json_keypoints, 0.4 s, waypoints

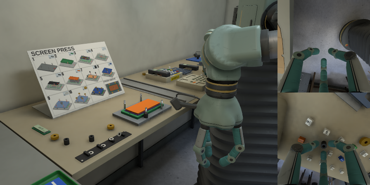R 99 -602 830, 0 1 -100, -57 -82 0, 29, tips 0 -23 147, 20 11 147, -20 11 146. L 304 505 920, -1 1 -100, 20 -98 -1, 28, tips 0 23 147, 19 -11 146, -19 -11 147. Base. Camera 430 952 1229, 8 -94 -34, -100 -9 0
{"right": {"points": [99.0, -602.8, 949.9, 112.9, -581.9, 830.0, 84.6, -622.3, 829.8], "thumb": [0.0, -22.8, 146.6], "index": [19.6, 11.3, 146.7], "middle": [-19.7, 10.8, 146.4]}, "left": {"points": [305.3, 503.1, 1040.4, 309.3, 480.9, 920.1, 299.4, 528.3, 920.7], "thumb": [0.0, 22.6, 146.8], "index": [19.1, -11.2, 146.5], "middle": [-19.1, -11.0, 146.7]}, "base": [0.0, 0.0, 0.000]}

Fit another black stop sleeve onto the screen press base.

{"right": {"points": [98.8, -602.8, 939.9, 112.9, -582.0, 820.0, 84.5, -622.5, 819.8], "index": [19.8, 11.3, 146.7], "middle": [-19.9, 10.8, 146.4]}, "left": {"points": [305.3, 503.2, 1040.4, 309.3, 480.7, 920.1, 299.3, 528.6, 920.7], "thumb": [0.0, 22.7, 146.2], "index": [19.3, -11.5, 146.6], "middle": [-19.5, -11.1, 146.8]}}
